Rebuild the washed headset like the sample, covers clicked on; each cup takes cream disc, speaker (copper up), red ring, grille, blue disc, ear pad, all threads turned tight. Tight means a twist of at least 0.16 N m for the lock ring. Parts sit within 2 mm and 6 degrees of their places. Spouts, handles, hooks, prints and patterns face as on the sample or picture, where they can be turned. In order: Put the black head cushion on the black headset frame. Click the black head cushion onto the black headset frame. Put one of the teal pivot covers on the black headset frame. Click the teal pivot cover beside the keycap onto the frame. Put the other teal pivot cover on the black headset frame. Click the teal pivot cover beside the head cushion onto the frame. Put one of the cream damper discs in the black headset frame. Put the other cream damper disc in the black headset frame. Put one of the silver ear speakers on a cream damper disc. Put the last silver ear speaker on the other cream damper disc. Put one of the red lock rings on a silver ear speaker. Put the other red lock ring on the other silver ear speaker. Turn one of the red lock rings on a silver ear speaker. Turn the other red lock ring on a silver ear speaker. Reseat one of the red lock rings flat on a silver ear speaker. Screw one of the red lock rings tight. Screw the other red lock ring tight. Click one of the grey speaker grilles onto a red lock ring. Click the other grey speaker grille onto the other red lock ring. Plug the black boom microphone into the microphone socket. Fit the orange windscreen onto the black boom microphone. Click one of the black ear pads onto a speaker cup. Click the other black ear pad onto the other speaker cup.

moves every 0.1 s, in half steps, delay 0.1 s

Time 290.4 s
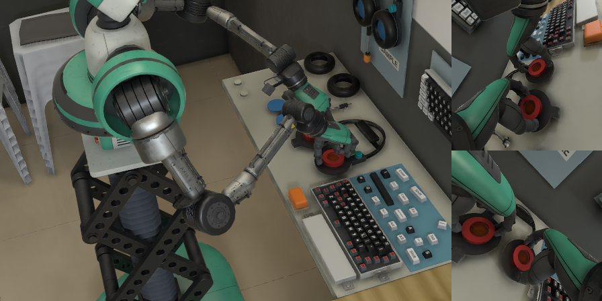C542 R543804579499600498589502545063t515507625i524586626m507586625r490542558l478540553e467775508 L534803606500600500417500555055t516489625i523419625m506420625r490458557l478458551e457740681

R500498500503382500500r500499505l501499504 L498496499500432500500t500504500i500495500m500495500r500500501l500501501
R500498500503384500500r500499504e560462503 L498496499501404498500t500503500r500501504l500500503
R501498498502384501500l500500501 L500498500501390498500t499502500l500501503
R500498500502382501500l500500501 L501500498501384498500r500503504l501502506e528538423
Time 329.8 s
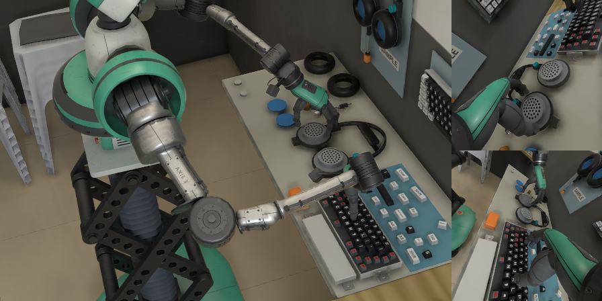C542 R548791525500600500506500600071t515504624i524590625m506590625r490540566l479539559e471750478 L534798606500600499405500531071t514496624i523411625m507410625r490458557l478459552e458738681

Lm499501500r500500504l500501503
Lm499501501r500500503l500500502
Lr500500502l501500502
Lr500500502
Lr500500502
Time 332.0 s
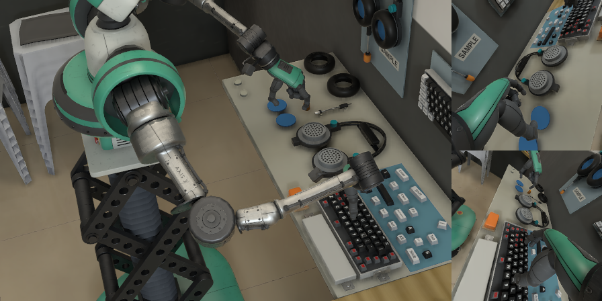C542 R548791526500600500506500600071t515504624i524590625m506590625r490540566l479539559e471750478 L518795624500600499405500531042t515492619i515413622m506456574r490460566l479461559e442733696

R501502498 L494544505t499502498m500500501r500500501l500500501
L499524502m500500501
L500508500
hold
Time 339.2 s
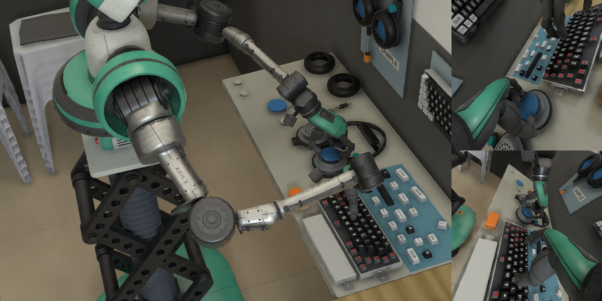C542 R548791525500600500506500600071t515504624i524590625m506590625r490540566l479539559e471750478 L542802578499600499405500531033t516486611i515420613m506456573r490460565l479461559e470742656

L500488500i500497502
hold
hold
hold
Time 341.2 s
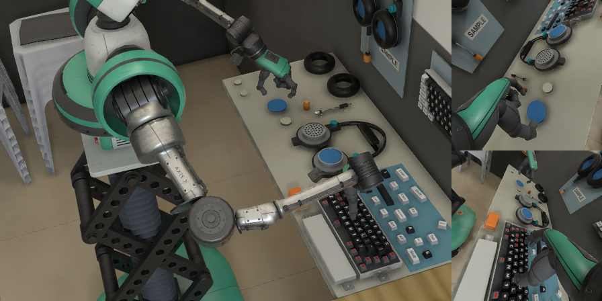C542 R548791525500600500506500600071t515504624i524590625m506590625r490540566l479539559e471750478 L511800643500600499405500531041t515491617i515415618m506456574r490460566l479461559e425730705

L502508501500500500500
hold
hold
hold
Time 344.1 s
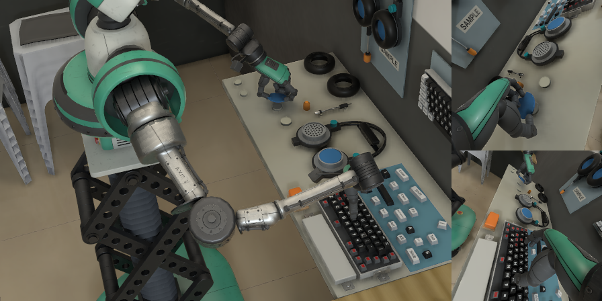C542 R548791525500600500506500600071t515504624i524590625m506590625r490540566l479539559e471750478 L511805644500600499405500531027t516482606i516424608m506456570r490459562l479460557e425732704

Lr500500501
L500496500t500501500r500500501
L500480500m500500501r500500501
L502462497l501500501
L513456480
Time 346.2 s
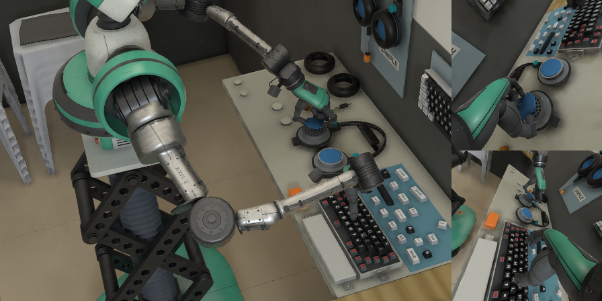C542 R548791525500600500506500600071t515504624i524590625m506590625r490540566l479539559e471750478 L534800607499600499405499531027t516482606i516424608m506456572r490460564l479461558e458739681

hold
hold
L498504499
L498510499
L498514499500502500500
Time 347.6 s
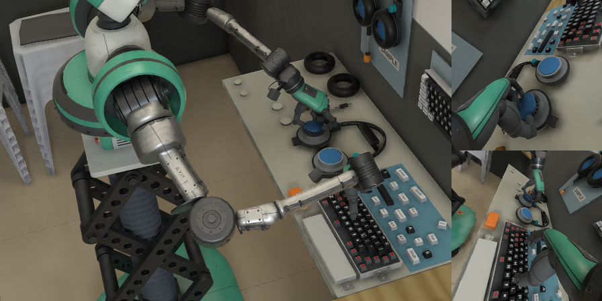C542 R548791525500600500506500600071t515504624i524590625m506590625r490540566l479539559e471750478 L534802607499600499405500531029t516484608i516423610m506456573r490460565l479461558e457740680

L500488500i500493507
L500488500i500497503
Lt500502502i500499501
Lt500501501
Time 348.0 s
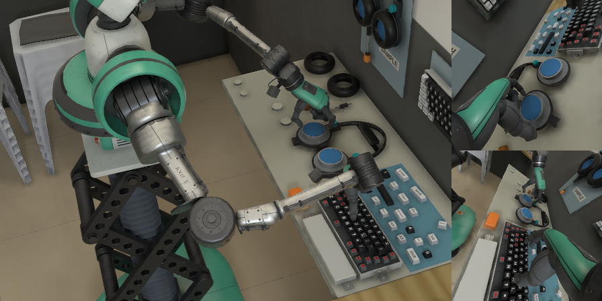C542 R548791525500600500506500600071t515504624i524590625m506590625r490540566l479539559e471750478 L534800606499600499405500531040t515491616i515415618m506456574r490460566l479461559e457739681

hold
hold
L502484504503508500500t500498497i500503496
L509470512503520500500t501491490i501508490
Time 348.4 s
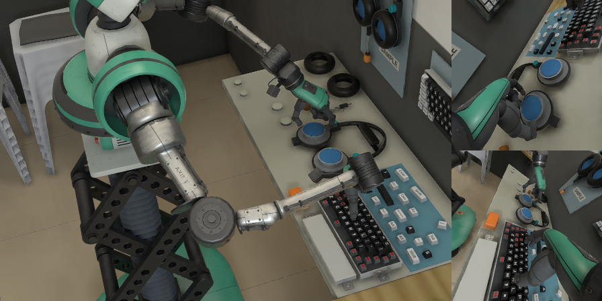C542 R548791525500600500506500600071t515504624i524590625m506590625r490540566l479539559e471750478 L534800606499600499405500532041t515492617i515415618m506456574r490460566l479461559e457739681

L529474542504538498500t501488490i501512491
L549490575505552496500t501489493i501511494e496464522
L560498590505558494500t501492497i501509498e499468514
L561498592504558491500t501490499e503484502
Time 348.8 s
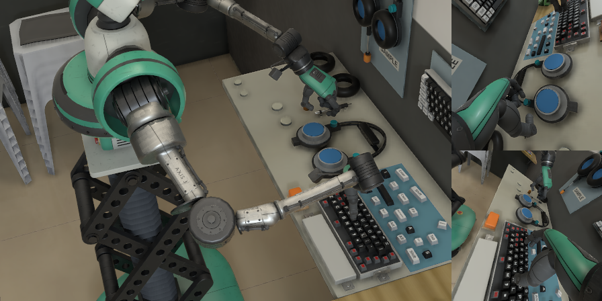C542 R548791525500600500506500600071t515504624i524590625m506590625r490540566l479539559e471750478 L543796619503600503422500562020t516478606i517429608m506456574r490460566l479461559e457732684

L557506584506558492500i501505500
L552520577508562493500i501505500
L538536559505560494500t500502500
L520552533505550494500t500501500
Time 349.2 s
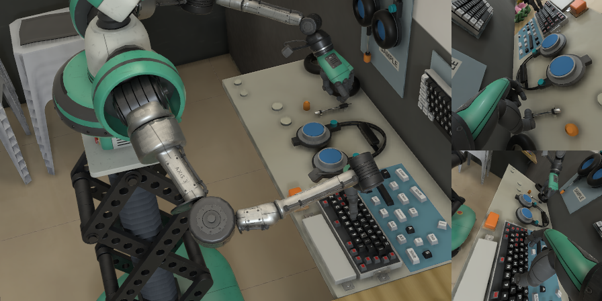C542 R548791525500600500506500600071t515504624i524590625m506590625r490540566l479539559e471750478 L553799634509599505449500586010t517470606i518435608m506456574r490460566l479461559e460733680

L506552512504536495500t501499500
L500534503502522497500t500500499i500502500
L499516502t501495498i501507498m500500498r500500498l500500499
Lt500499500i500501500m500500499r499500500l500500501
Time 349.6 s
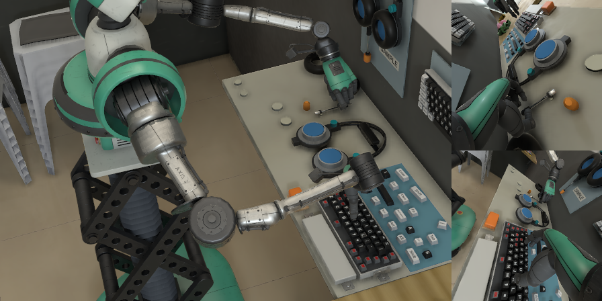C542 R548791525500600500506500600071t515504624i524590625m506590625r490540566l479539559e471750478 L555808637512599504470500596008t518470605i518438607m506456574r490460565l479461559e465739670

L500500500501500498500i499498501m500500501r500500501
Lm500500501l500500501
Lm500500501
hold
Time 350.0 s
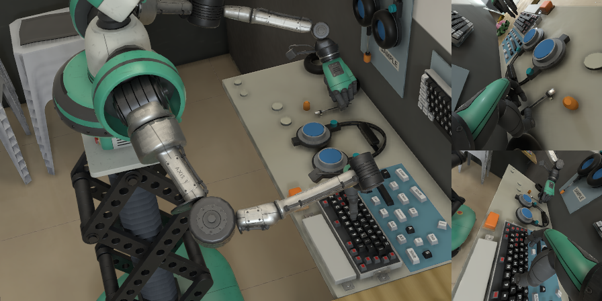C542 R548791525500600500506500600071t515504624i524590625m506590625r490540566l479539559e471750478 L555808637513599504470500596008t518470606i518436608m506456574r490460566l478461560e465739670

hold
L499502502
L499506502
L500508500
L501510498500502500500
L500510500
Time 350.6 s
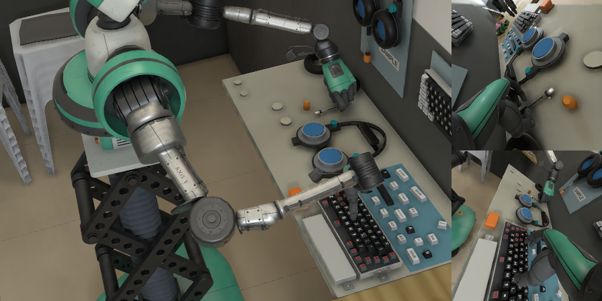C542 R548791525500600500506500600071t515504624i524590625m506590625r490540566l479539559e471750478 L555810637513599504471500596008t518470606i518436608m506456574r490460566l478461560e465740669

L500510500
L500510500
L500512500
L500512500
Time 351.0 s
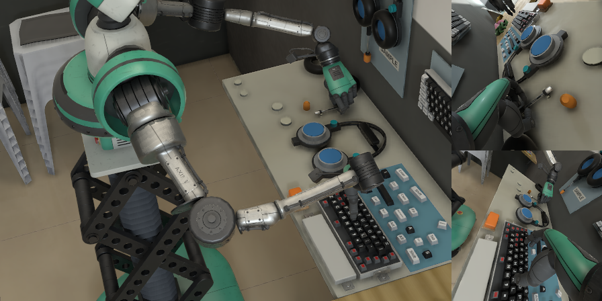C542 R548791525500600500506500600071t515504624i524590625m506590625r490540566l479539559e471750478 L555812637513599504471500596008t518470606i518436608m506456574r490460566l478461560e465740668

L500510500
L498510499
L499498502
hold
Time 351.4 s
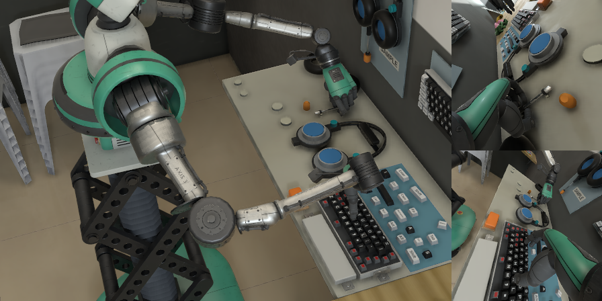C542 R548791525500600500506500600071t515504624i524590625m506590625r490540566l479539559e471750478 L555813637513599504471500596008t518470606i518437607m506456574r490460566l478461560e466741666

L499498502500500500500
hold
L500500500
hold
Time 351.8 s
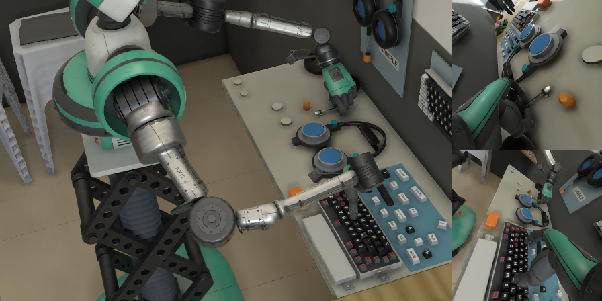C542 R548791525500600500506500600071t515504624i524590625m506590625r490540566l479539559e471750478 L555813637513599504471500596008t518470606i518436608m506456574r490460566l478461560e465741667

L500500500t500495500i501505500
hold
L500502500i501505500
Li500505500
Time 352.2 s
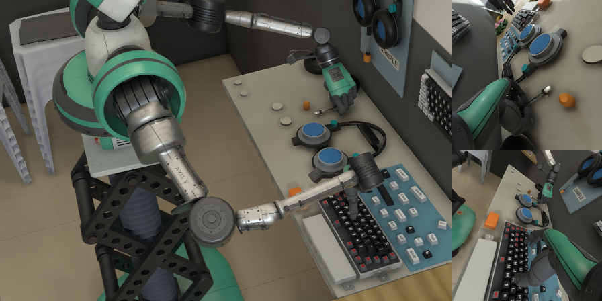C542 R548791525500600500506500600071t515504624i524590625m506590625r490540566l479539559e471750478 L555813637513599504471500596002t518466606i519441608m506456574r490460566l478461560e466741667

Li500505500
Lt500499500i500505500
Lt500498500i501505500
Lt500497500
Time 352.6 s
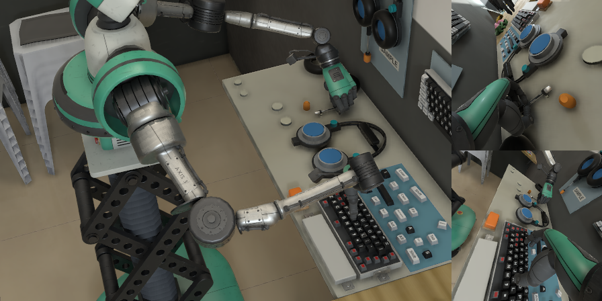C542 R548791525500600500506500600071t515504624i524590625m506590625r490540566l479539559e471750478 L555813637513599504471500596000t518464606i519445608m506457574r490460566l478461560e466741667

Lt500500499i500501499
Lt500498498i500502498m500500498r500500498l501500498
L499502502m500500497r500500497l501500497
Lt501496499i501503499m500500497
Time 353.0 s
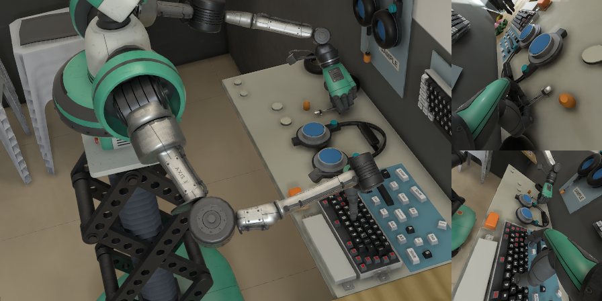C542 R548791525500600500506500600071t515504624i524590625m506590625r490540566l479539559e471750478 L555813637513599504471500596000t517464606i519447607m506456573r490460565l479461559e466741667

Lm500500497r500500497l501500497
Lm500500497r500500497
Li500503499m500500497l500500498
R500490500 L500494500m500500497r500500497l500500498
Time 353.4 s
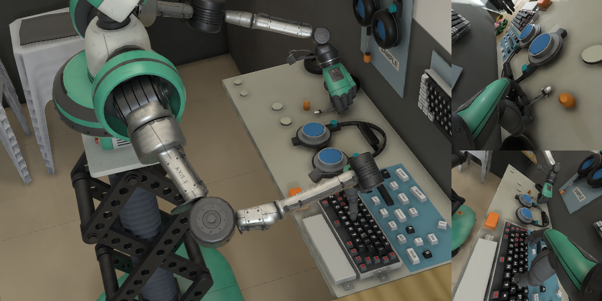C542 R548791525500600500506500600071t515504624i524590625m506590625r490540566l479539559e471750478 L555813637513599504471500596000t518463606i520447607m506456569r491460561l480461556e465741667

R500472500 L500478500m500500497
R500460517500498500500t500507500i500495500m500495500 L497452498
R496462552500496500500t500512500i500489500m500489500 L489428492t500496498i501504498m500499498r499499498l500499499
R491472588500494500500t500513500i500488500m500488500 L469432474
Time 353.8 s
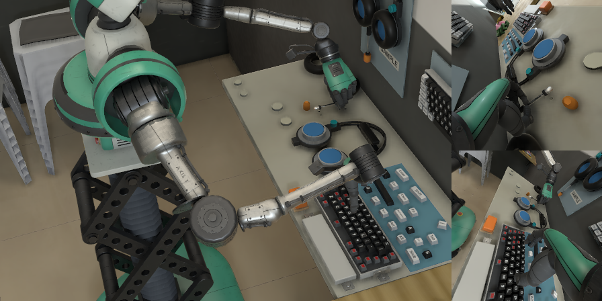C542 R548786528500600500505500600065t515507624i524587625m506587625r490540566l479539559e472749478 L554806636513599504471500596000t518463606i519447608m506456566r491460559l479461554e465739670

R490486613500492500500t500502500i500499500m500499500 L439460451e462486564
R489496624500492500500t501510499i500496500m500496499r500500499l500500499 L414488432m500500499r500499499l500499499e454494561
R489500627500492500500t500502500i500496500m500496500r499500500l501500500 L405498423497500500500e457498550
R489498627500494500500t500503500i500495500m500495500 L405498420e464498538
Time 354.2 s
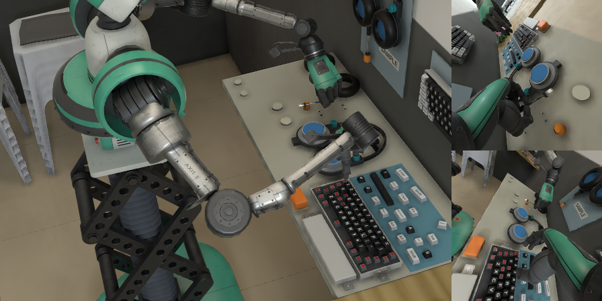C542 R546783551500600499499501600046t515518624i524579625m506579625r490540565l478539559e479752486 L541799626514599504471500596000t517463606i519447608m506455565r490459558l478459553e457736682

R489498627502494501500t500503500 L405500420e472498527
R489498627503492500500t501515498i499493499m500494499r500501498l500500498 L406498422e480498520
R490500626501492498500t500501500i500498500m500499500r501500500l500499500 L406500422
R490500626500494500500t499496501i500501500l500500501 L412508428
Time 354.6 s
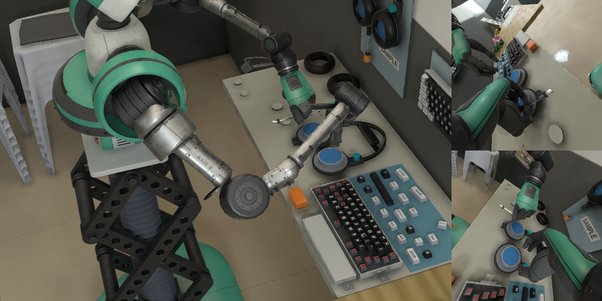C542 R544783578499600499494501600031t516526623i523572625m506573625r490540565l479539558e487756501 L521799610514599503471501596000t517463606i519447608m506455564r490458557l478459552e451735689

R491496628501494498500t499492501 L424522438
R491510618501492498500r500500501 L445542456
R492534597500492500500 L471554478
R493558565500494500500 L490550493
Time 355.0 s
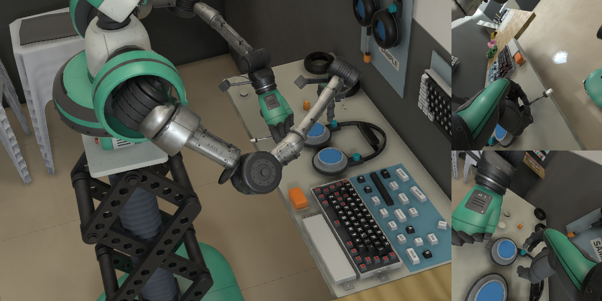C542 R542785603500600499489501599040t515519624i523575625m506575625r491540566l479539560e494757519 L507805598513599503471501596000t517463606i519447608m506455564r490458557l478459552e449739689

R497570530501496498500 L498532499
R499564504503496500500 L501514498
R501540496
R500516497
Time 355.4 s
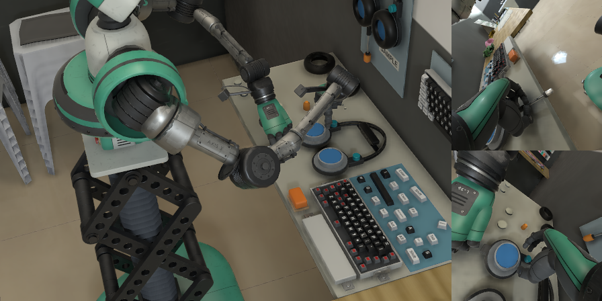C542 R542798609499600499485501599041t515519624i523575625m506575625r490540566l479539560e493760526 L507811598513599503471501596000t517463606i519447608m506455564r490458557l478459552e449743687

hold
hold
R500500500
hold
hold
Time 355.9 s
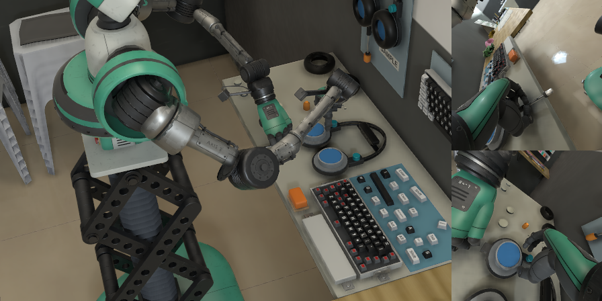C542 R542799609499600499485501599041t515519624i523575625m506575625r490540566l479539560e492760526 L507811598513599503471501596000t517463606i519447608m506455564r490458557l478459552e449743687

hold
R500510500 L500500500500490500500
R498520499 L501502498499482502500
R498524499 L500500497499486502500
R500522500 L500500500500494500500
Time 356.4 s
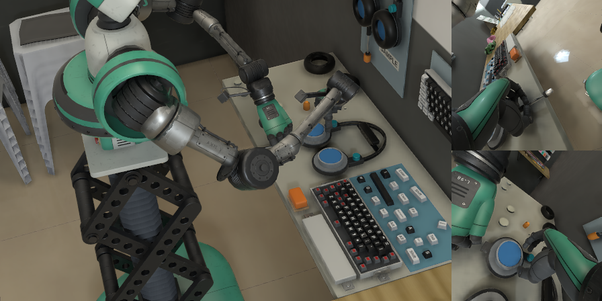C542 R542801609499600499485501599041t515519624i523575625m506575625r490540566l479539560e492761526 L507811598513599503465501594000t517463606i519447608m506455564r490458557l478459552e448744687

R500518500 L500500500
R500514500 Lt502496498r500499500
R500508500
R498506499498500499500
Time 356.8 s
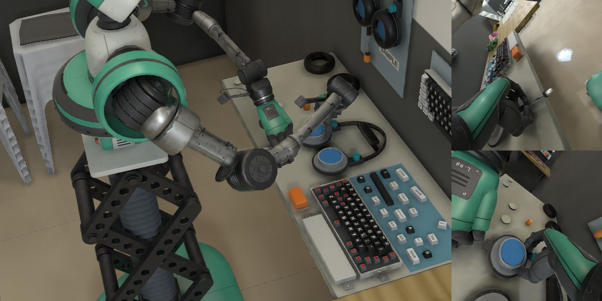C542 R542805609499600499485500599041t515518624i523575625m506575625r490540566l479539560e491762527 L507811598512599504463501593000t518463606i519447608m506455564r490458557l478459552e448744687

hold
hold
Ri501500500
L503500502500502500500
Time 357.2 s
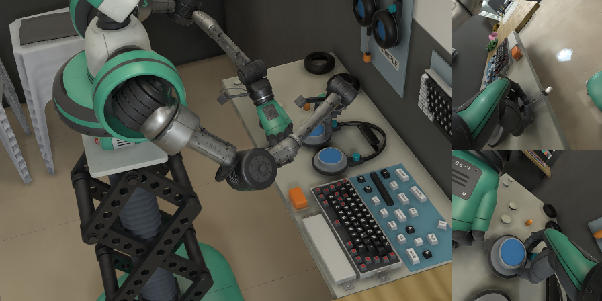C542 R542805609500600499485501599041t515518624i523575625m506575625r490540566l479539560e491762527 L507811598512599504463501593000t518463606i519447608m506455564r490458558l478459552e448744687

L508500503500506500500
L511500506
Rt501501501 L512498504e508490499
Ri500499501 L512498504
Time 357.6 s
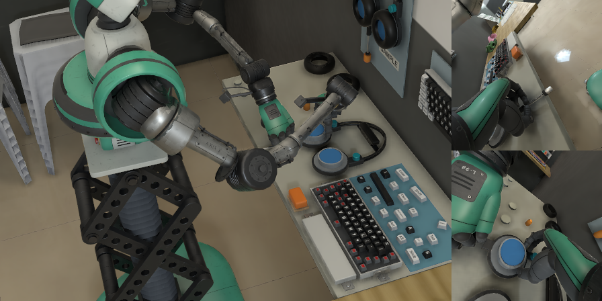C542 R542805609500600499485501599041t515518624i524575625m506575625r490540566l479539560e491762527 L508811598513599503465501594000t518463606i519447608m506455564r490458558l478459552e448743687

L512500504
Rt501501500 L512500504
L514500505
R500500500 L500500500
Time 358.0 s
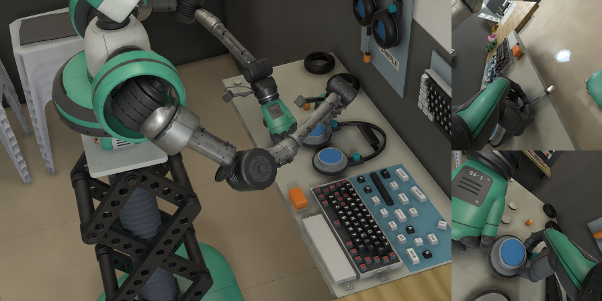C542 R542804609500600499485501599041t514519625i524575626m506575625r490540566l479539560e491762527 L510811599512599503465501594000t520463606i519447608m506455564r490458558l478459552e450742686

R500500500
hold
Ri500500499
hold
Lt499497499
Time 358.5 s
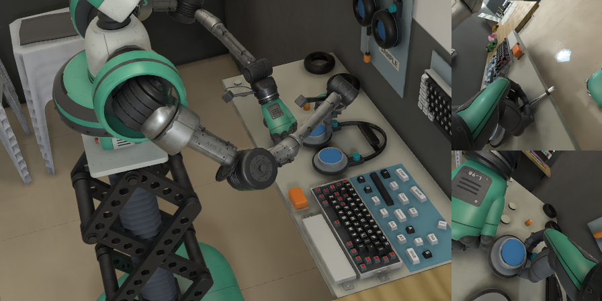C542 R542804609500600499485501599041t515519625i524575625m506575625r490540566l479539560e491761527 L510811599513599503465501594000t519463606i519447608m506455564r490458558l478459552e449742687

L497498500500502503500t499499500i500502499m500500501
Rt502501499i500499500 L491496498500506507500m500500502r500501501l500500501
L488494496497508510500r500501502l501501502
L491496498496510512500m500500502
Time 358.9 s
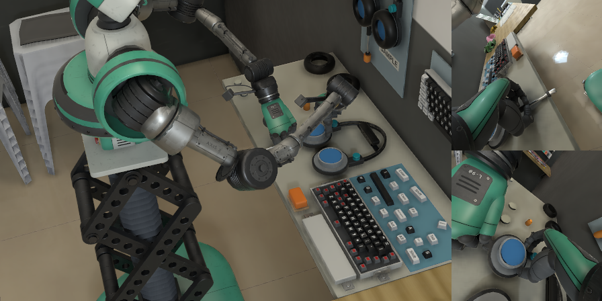C542 R542805609500600499485501599041t515519624i524575625m506575625r490540566l479539560e491761527 L509811599509600503467500595000t518463606i519447608m506456566r490458558l478459553e450742687

L497496500496508512500
L500496500
hold
Rt501500500
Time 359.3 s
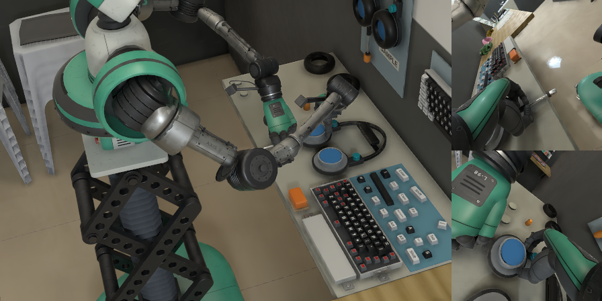C542 R542805609500600499485501599041t516519624i524575625m506575625r490540566l479539560e491761527 L508810598503600501472500596000t518463606i519447608m506456567r490459560l479460554e451741686

Ri499499500
Rt500500501
hold
Ri500499500 L500500500500502500500
Rt500501500
Ri501500500
L500500500499498502500
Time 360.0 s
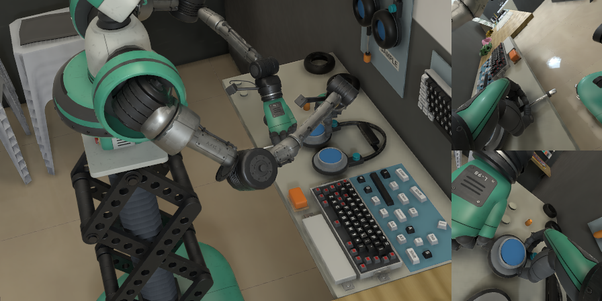C542 R542804609500600499485501599041t515519625i523574625m506575625r490540566l479539560e491761527 L508810598503600501472500596000t518463606i519447608m506456567r490459560l479460554e451741686

L504500501498494509500
L509500502498490513500
L512500501497492510500
L512500501
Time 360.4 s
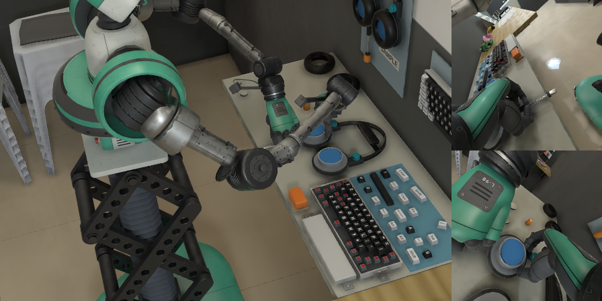C542 R542805609500600499485501599041t515519625i524575625m506575625r490540566l479539560e491761527 L509810599496600499468500595000t518463606i519447608m506456567r490459560l479460554e452742685

L510500503
Ri499500500 L509500504
L509500504500500500500
L510498503
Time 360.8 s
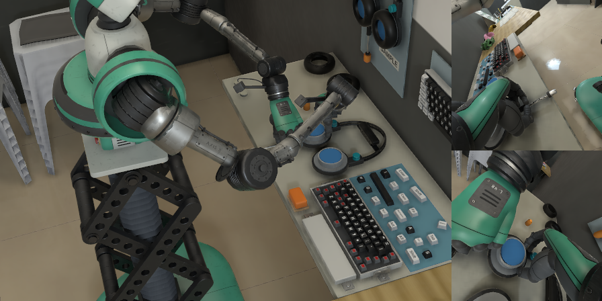C542 R542804609500600499485501599041t515519625i524575625m506575625r490540566l479539560e491761527 L511810599496600499467500595000t518463606i519447608m506456567r490459560l479460554e453742684

L509498502
Rt500500499 L510500503
Ri501500500 L510500503
L510500503
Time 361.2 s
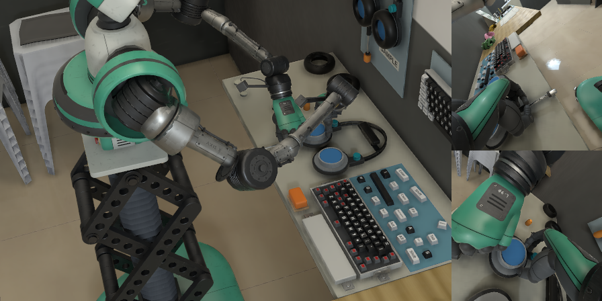C542 R542804609500600499485501599041t514519624i523575625m506575625r490540566l479539560e491761527 L513810600496600498467500595000t519463606i519447608m506456567r490459560l479460554e453742683

hold
R500500500 L497500500t499498499i501504498
hold
Rt503502500i500498500
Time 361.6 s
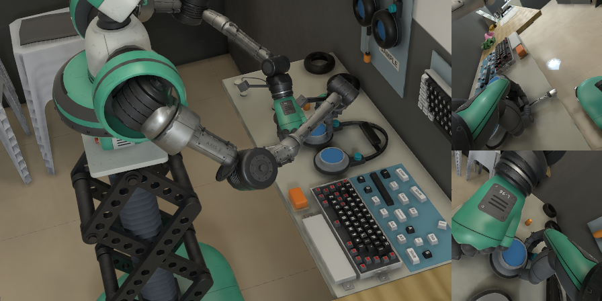C542 R542805609500600499485501599042t514518624i524576625m506575625r490540566l479539560e491761527 L513810600496600499467500595000t518463606i520448608m506456567r490459560l479460554e453742683

Rt502502501
Rt503502501
hold
Ri500498500 L500498500t499497499i500504497
L502498501t499496499m500500499r500499499l500499499
Ri500497500 L504498501m500500498r500499498
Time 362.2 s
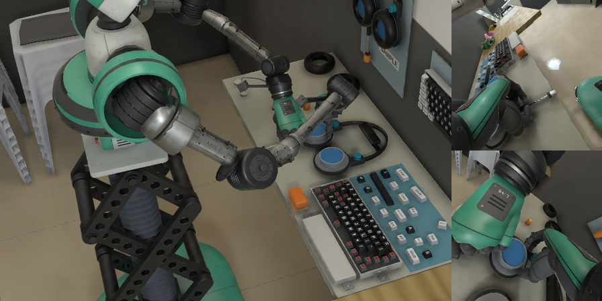C542 R542804609500600499485501599042t515518625i524576626m506575625r490540566l479539560e491761527 L513810600496600499467500595000t518463606i519448608m506456567r490459560l479460554e453742683

Lt500496498i501505496m500500497l500499498
Lt500495498i501506496r499499498
Rt503503499 Lt500494497i501507495m500500498l500499498
Lt500493497i502508495r500499498
R496502499i500497499 L505500504t500491496i502509494
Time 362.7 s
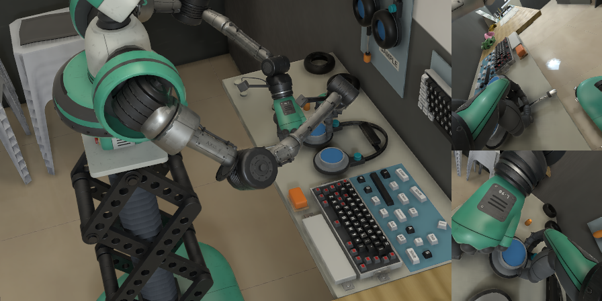C542 R542804609500600499485501599042t515518625i524575626m506575625r490540566l479539560e491761527 L513810600496600499468500595000t518463606i519448608m507456564r490457557l478459552e453742683

R492502497t503503500 L509500504r500500499
R488504496 L511498506m500499499
R485504494i500496499 L515498506i501509493
R482506494t505503500 L518498509
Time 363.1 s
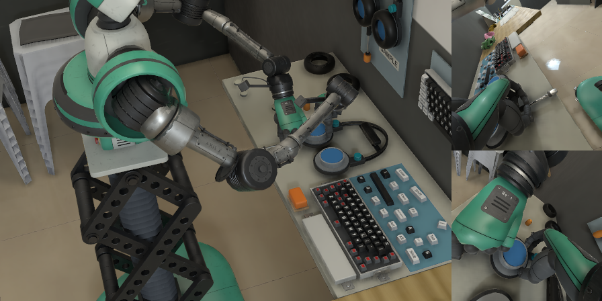C542 R542805609501600499486501599042t513519624i523576625m506575625r490540566l479539560e491762526 L514810600496600499468500595000t519462606i520448608m507455563r490457556l478458551e454742683

R482508494t506503500 L522498511
R479510494t507503500i501493499 L523498513
R478512493t506506500i502496500m500498500r500500499l500500499 L528498513
R478512493t506512499i502493500m500495499r500500497l500500498 L528496516
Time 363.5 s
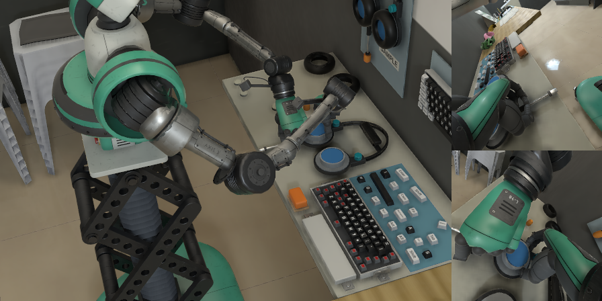C542 R541805608501600500486501599043t510519624i521580625m506575625r490540566l479539560e490763525 L514811600495600498468500595000t520462606i520448608m507455562r490457556l478458551e454743682

Rt507519497i502488499m500492498l501500497
Rt509523495i502484499m500489497r500500497 L524498515
Rt510521495i502484498r500500497l501501497
Rt510519496m500490497
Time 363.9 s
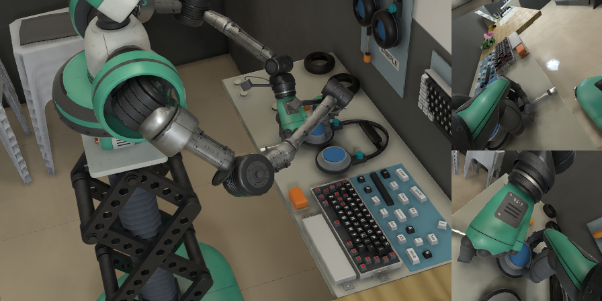C542 R540805608502600500487500599042t506522623i521583625m506575625r491540563l479539557e489763524 L515811600495600498469500595000t520462606i520447608m507455562r490457556l478458551e454743682

R488510496t508513498i501489499m500493498l500500499 L520498513
R509504502499498502500t503504499i501496500m500497499r500500501l500499501 L511496508500498500500
R531498509500500500500t500499500i500501500m500501500 L502496501499500502500t499494497i501507496
R530498507t499499500 L497496498t500498499i500503499
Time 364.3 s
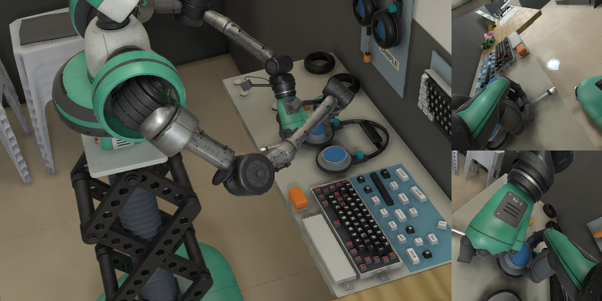C542 R541805608501600500487500599042t506522623i520584625m505575625r491540561l479540556e490763525 L515810600496600499468500595000t520462606i520447608m507455562r490457556l478458551e454743682

Rt498497500i499503500m500504500 L494498495t501501500i500500499
R502498501t504488501i501508500m500508500r500500502l500500502 Lt501502500i500499500
Rt507489501i502506500m501507500 Li500498499
Rt507492501i503502500 Lt500503500i500497500
